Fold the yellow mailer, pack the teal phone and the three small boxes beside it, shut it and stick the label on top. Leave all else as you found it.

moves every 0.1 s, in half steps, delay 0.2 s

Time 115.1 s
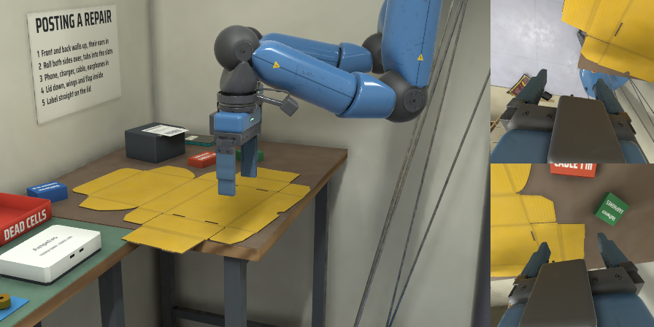C518 R500605633500600500536500593094e579554637 L494594515500600500536500593094e568559537

hold
B499504500
B497513500
B495524500
B494532500
B494532500
B495525500
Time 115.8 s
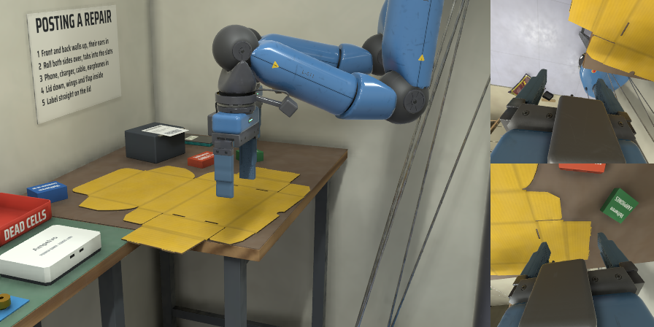C518 R498606625500600500536500593094e578554628 L493594507500600499536501593094e566559528

B497512500
hold
hold
hold
hold
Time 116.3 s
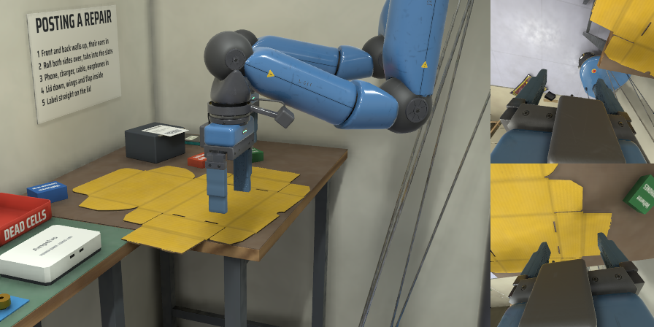C518 R497605617500600500536500593094e577554621 L492594499500600500536500593094e565559521

hold
hold
hold
hold
hold
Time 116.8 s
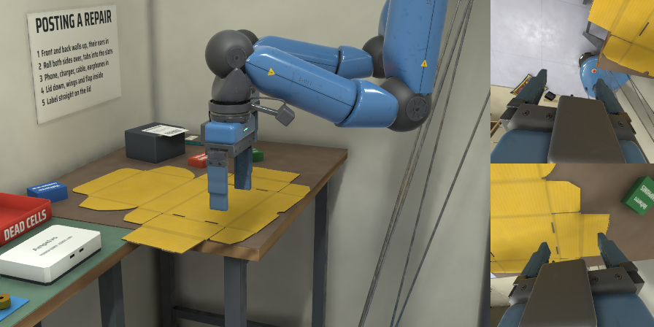C518 R497605616500600500536500593094e577554622 L492595499500600500536500593094e565559521

R484510533500506500460 L489508549500504500492
R466520561500514500460 L478520591500508500484
R461530570500516500460 L475524607500508500500
R465540565500514500500 L474522609502508501476
R478548543500510500460 L474522611501508503500
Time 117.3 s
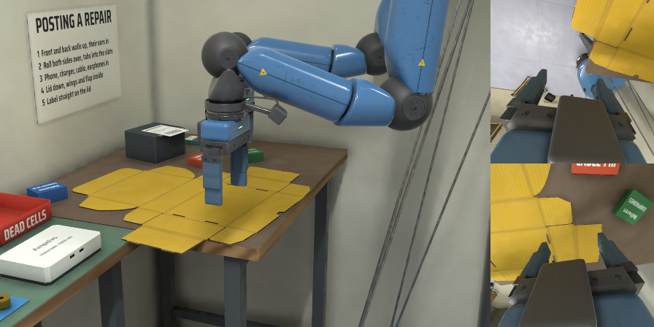C518 R492610628500600500544500590083e571551625 L488598515500600500540500592088e565559523

R492550520499506502460 L474522611501508503500
R498532508501504503460 L476524610502508501500
R500508500502502501460 L475528605502508501500
R501498498500500500460 L476536604502506501500
R500500500500500500473 L478546598502504501500
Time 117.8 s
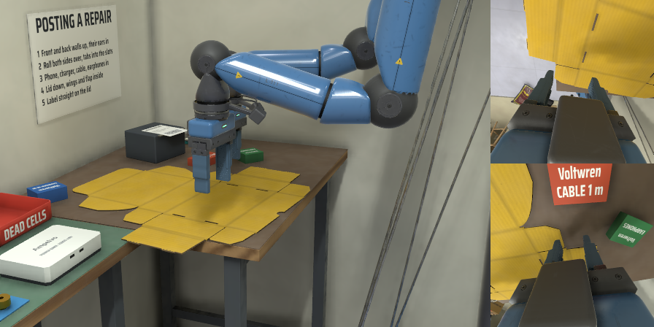C518 R488619634500600500549500587028e567549627 L481605545500600500547501588070e558559526

L483560574500502500500
L489566547
L496542520
L499514504
hold
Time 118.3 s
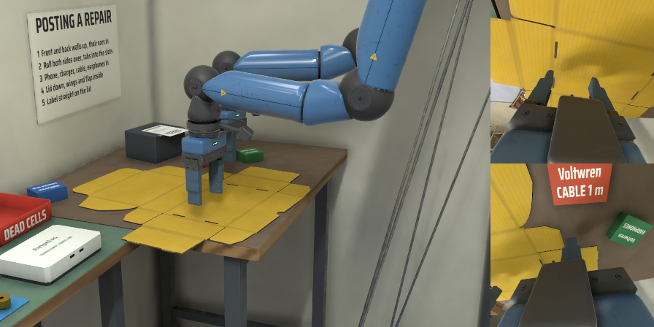C518 R488619634500600500549500587000e567549627 L477619562500600499549501587070e551557531

hold
hold
hold
hold
hold
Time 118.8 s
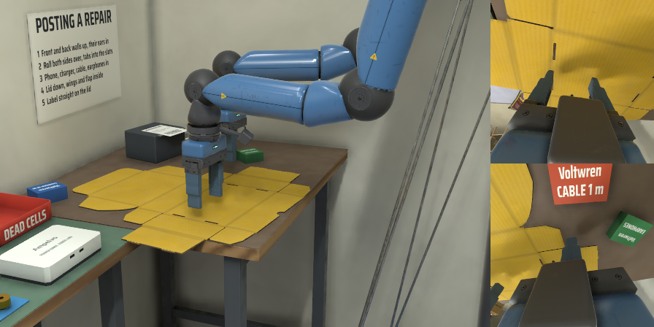C518 R488619634500600500549500587000e567549627 L477619562500600500549500587070e551557531

hold
R499512497 L499522497
R497526497 L498544499501500498500
R497532497 L498542499
R495530494 L498528499
R492522487 L500522500
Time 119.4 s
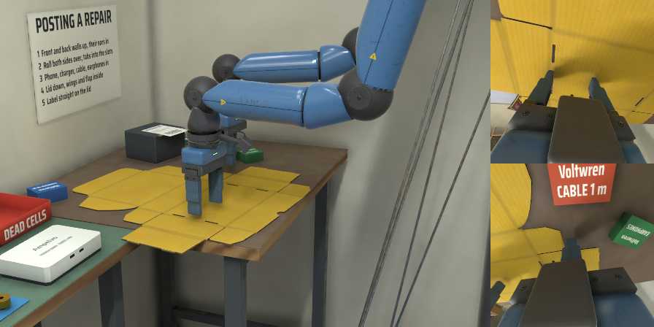C518 R488623634500600500549500587000e566548627 L477625562501600500549500587070e550557532

R487512481
R488502486500498500500
R491492489
R492476493
R490462491
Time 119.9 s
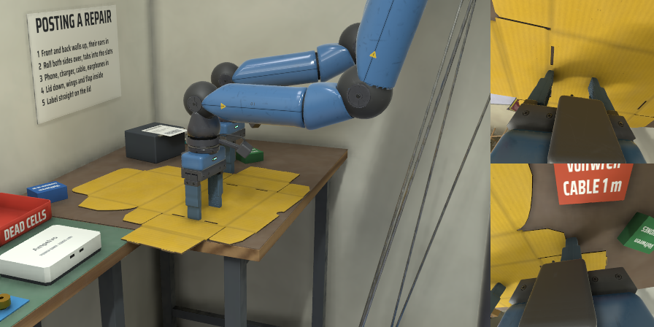C518 R487626631500600500548499588000e564548626 L477625562500600500549500587070e550557532

R485456481
R481454473
R475458461
R468468448497500501500
R461488437492500504500
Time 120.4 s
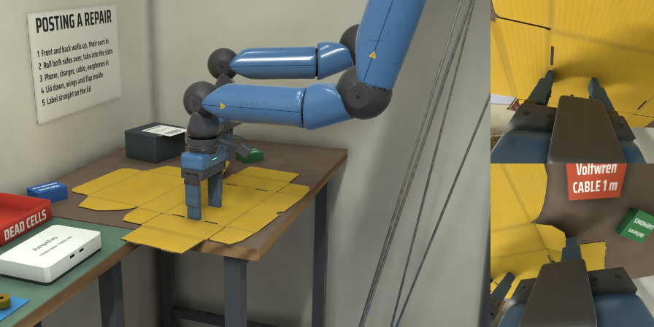C518 R485614627500600501549499587000e563547624 L477625562500600500548500588070e549557532

R461508437490500505500
R462516440487500507500
R465526445487500507500
R470540455487500507500
R476548463490500505500
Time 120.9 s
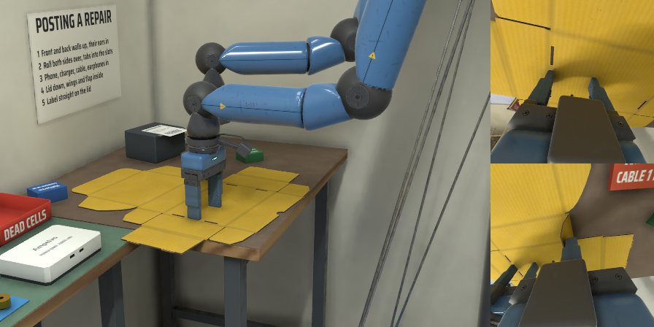C518 R475615610495600492548509587000e556542620 L477625562500600500548500588070e549557532

R484546478
R490532491
R500500500
R512468510501500498500
R539452531508500494500
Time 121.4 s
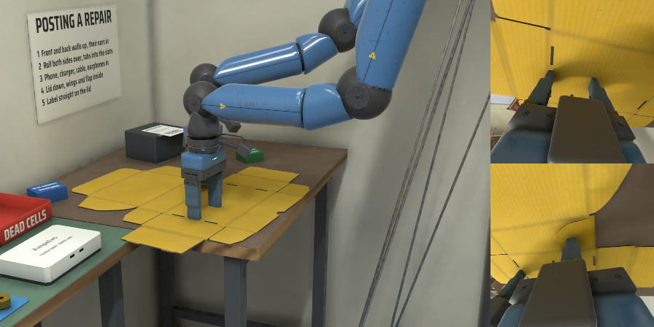C518 R472623604493599488548514587000e552539618 L477625562500600500548500588070e549557532

R562448549516500490500
R577466541513500492500
R585490522
R598506508503500499500
R607510498504502499500
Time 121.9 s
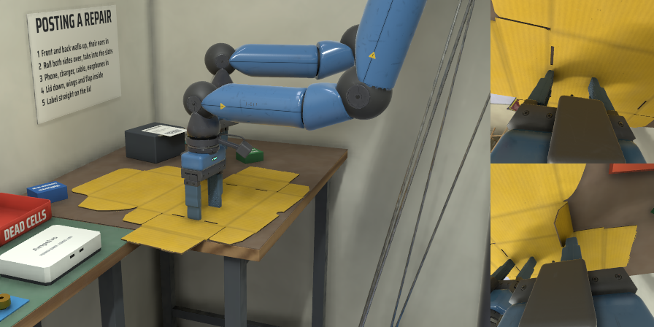C518 R488612612497600496548505587000e571551621 L477625562500600500548500588070e549557532

R612512491
R610516489503500497500
R609528486
R601538486502498494500
R572550491
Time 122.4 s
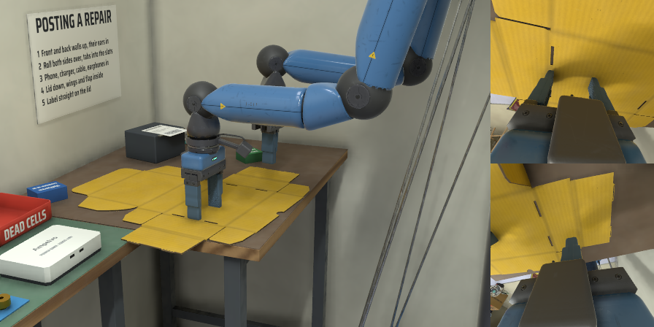C518 R521616610497600499549503587000e601559622 L477625562500600500548500588070e549557532

R535558494501500496500
R507544490
R491522482
R486504483
R489496488
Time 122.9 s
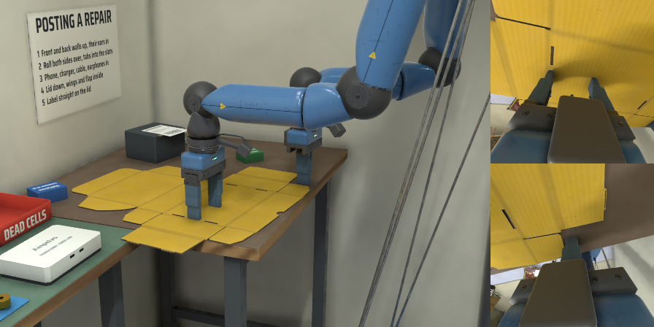C518 R532626608500600500549500587000e609559624 L477625562500600500548500588070e549557532

R492482493
R490466491
R486456483
R481452475
R474454463
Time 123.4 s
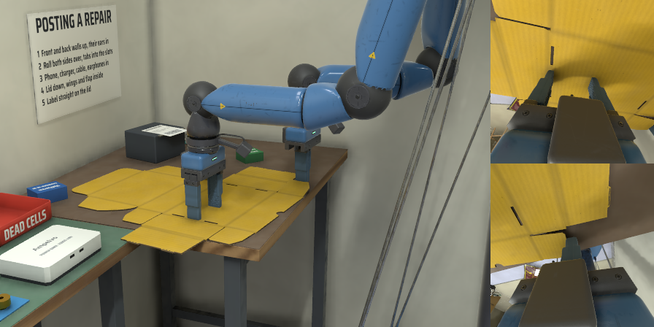C518 R531621606500600501549499587000e608560623 L477625562500600500549500587070e549557532

R467462452
R460482439495500503500
R458504434490500505500
R460516439487500507500
R465526445485500508500
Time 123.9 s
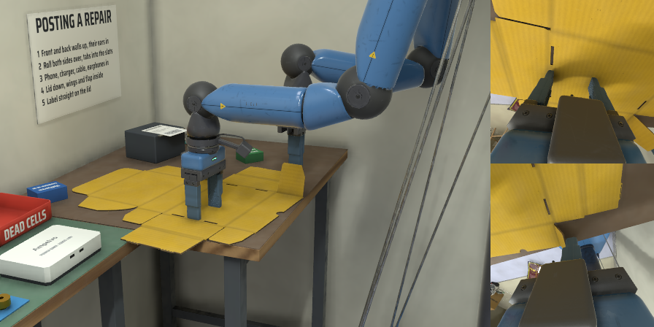C518 R523612592498600498549503587000e599559620 L477625562500600500549500587070e549557532

R469536451487500507500
R475546461490500505500
R481546475
R489538488
R496506501
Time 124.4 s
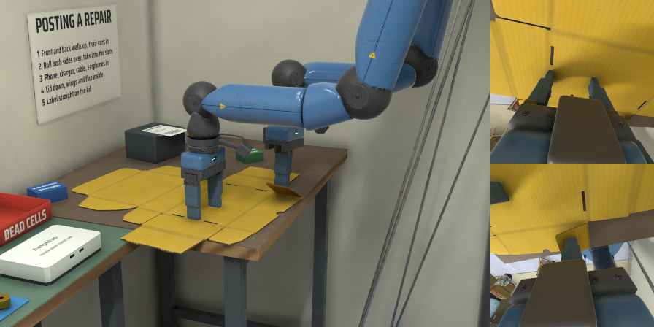C518 R517621580493599488548514587000e594558617 L477625562500600500549500587070e549557532

R503472511
R518452537508500496500
R532442565516498490500 L500520500500500500482
R519446558512490495500 L491496495
R494452534501480503510 L476468488500500500460
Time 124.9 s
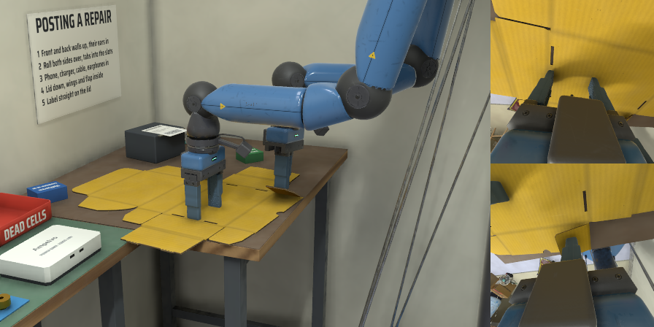C518 R520616585495600492548510587000e597559619 L477625562500600500549500587070e549557532

R474466511495468509506 L446448479501500503460
R463478497491456514521 L426452468501500503460
R460492487490448518500 L416466461500500500467
R455502482492448518533 L410478459
R449510476494448519500 L406488460
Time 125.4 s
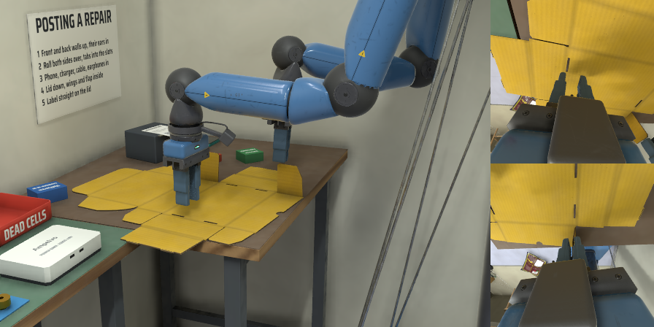C518 R514606590489598486515515598010e596559620 L461615555499600501549500587004e538553532

R446514471496448520540 L406498460
R448518467498448520540 L425518466
R448520465498448518540 L447536475500500500500
R451520464498446518538 L473530487
R451520462500446519540 L492512498
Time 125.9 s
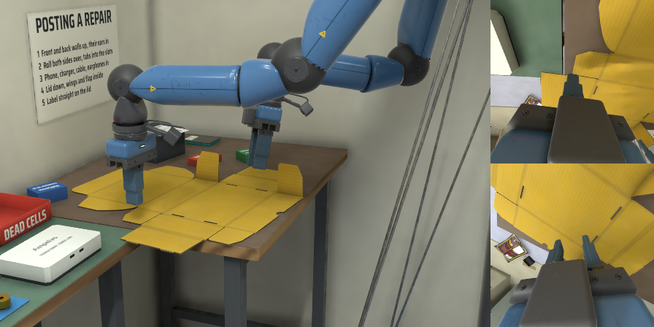C518 R501609583482595476468517593043e587557618 L441617546500600500549500587000e516541532

R453520462500448521540
R453520462500448521540
R452520460502448520540
R454520460502450520540
R469514473502466515540
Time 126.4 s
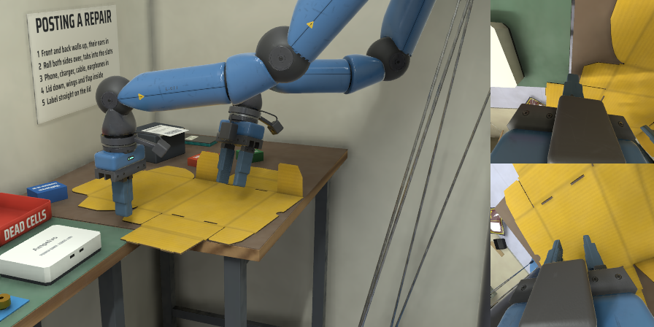C518 R486616571480592466421505561043e574552613 L438619545500600500549500587000e515540532

R490504491500488506531
hold
hold
hold
hold
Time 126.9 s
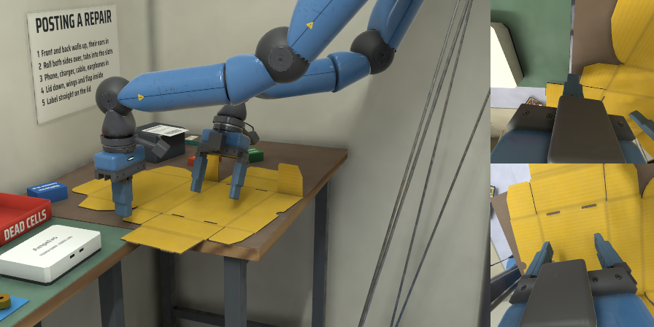C518 R482618568479590463413500548085e569550612 L438619545500600500549500587000e515540532

hold
hold
hold
R501500498
hold
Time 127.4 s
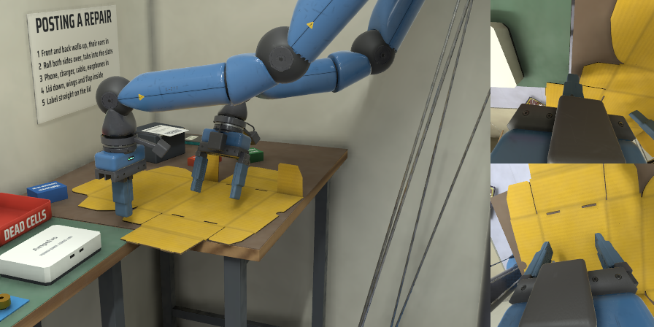C518 R482618568479590463413500549085e569550612 L438620545500600500549500587000e515540532

hold
hold
R497522501 L500512500
R497542501503500499500 L499526502
R497540501 L499532502
R496526499 L501530504
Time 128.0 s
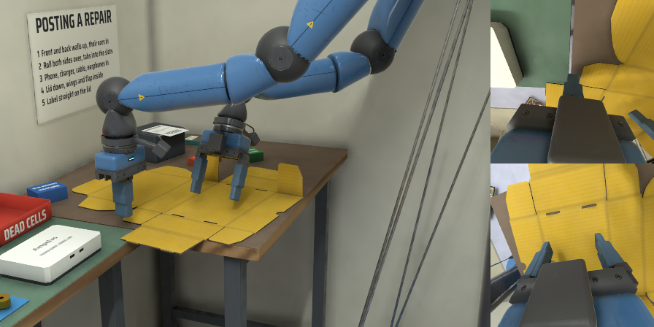C518 R481621568479591463413500549085e567549611 L438621545500600500549500587000e513539532

R500504500 L500494500
hold
hold
hold
hold
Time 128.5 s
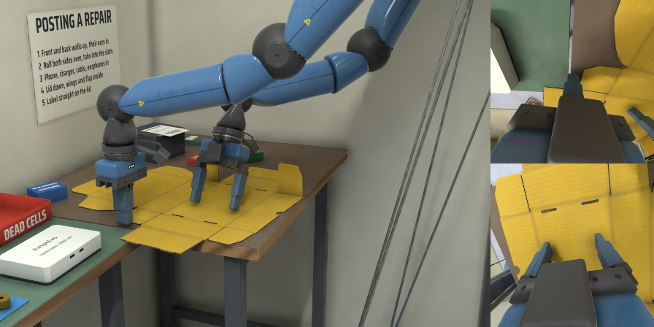C518 R481624568480591464413500549085e567548611 L439624545500600500549500587000e513539533

R501504498
R501508498
R501512498
R501516498
hold
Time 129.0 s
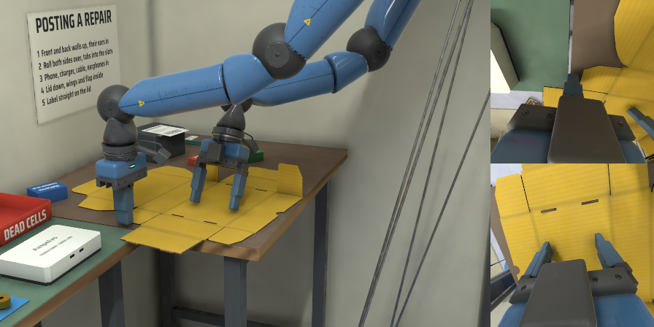C518 R481624568480591464413500549085e566548611 L439623546500600500549500587000e513539533

hold
L496512501
L497518503
L503516511
L509510518
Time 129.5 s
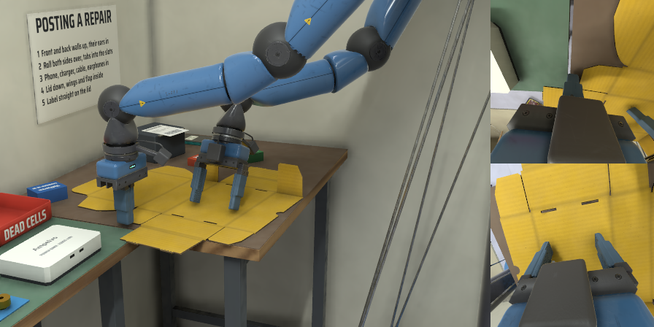C518 R481624568480591464413500549085e566548611 L439625546500600500549500587000e512538533

L508500515
L502490507
L504478508501500498500
L505466510
L509458518
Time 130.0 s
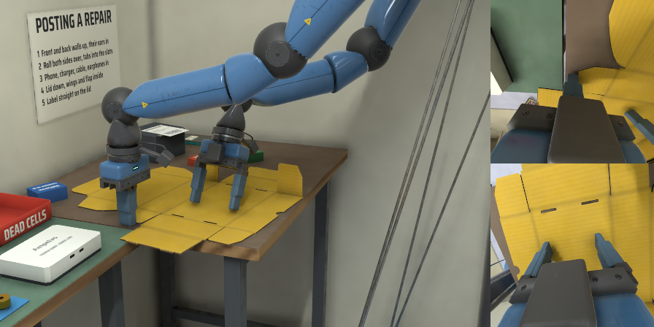C518 R481624568480591464413500549085e566548611 L440623548499600500549501587000e514540534

L514456528
L521460540
L528470551
L534490559506500495500
L533508561511500493500
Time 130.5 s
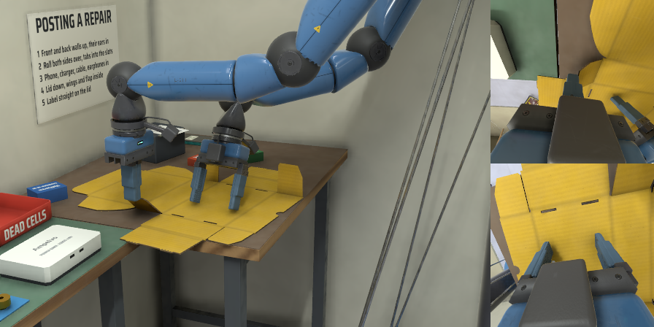C518 R481624568480591464413500549085e566548611 L444611556499600500549501587000e521544536

L531520560513500492500
L529528555513500492500
L524540545513500493500
L518548535510500495500
L510546522
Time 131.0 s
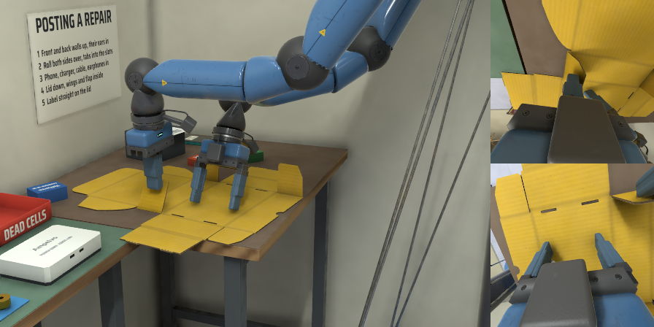C518 R481624568480591464413500549085e566548611 L452615571505599509549490587000e524545539

L503532509
L499498496
L498466480
L492448445492500506500
L492446412482500509500
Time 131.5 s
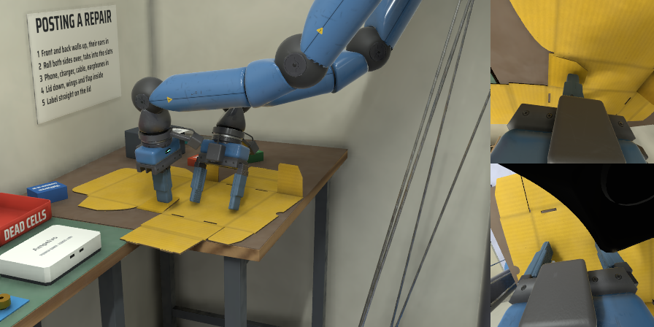C518 R481624568480591464413500549085e566548611 L455621574507599512548486586000e524546539

L511466405486500506500
L531492409
L550506409497500501500
L561510406497500501500
L567512408497500501500
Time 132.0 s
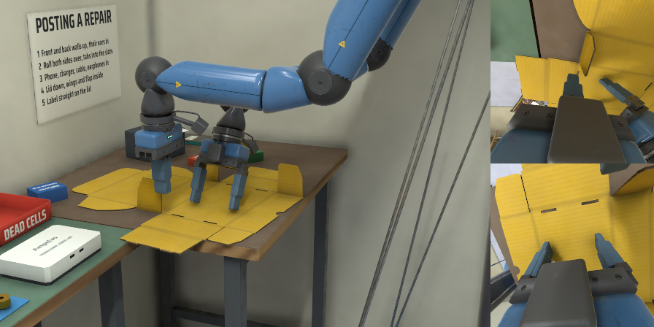C518 R481624568480591464413500549085e566548611 L459612551501600504549496587000e538553530

L568516410497500501500
L569528415496500501500
L562540421
L542552446496500499500
L520558475
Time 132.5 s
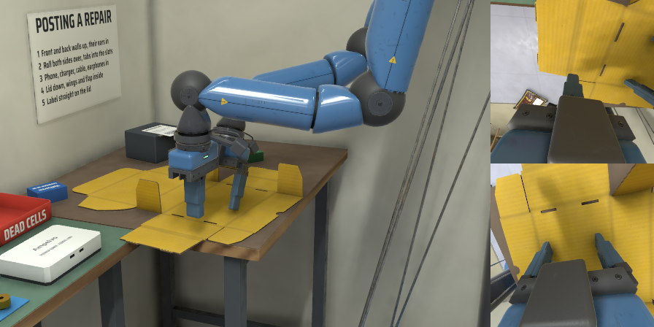C518 R481624568480591464413500549085e566548611 L478617527499600502549499587000e560559523

L511542499
L508516513
L506498514
L502486507
L502474507
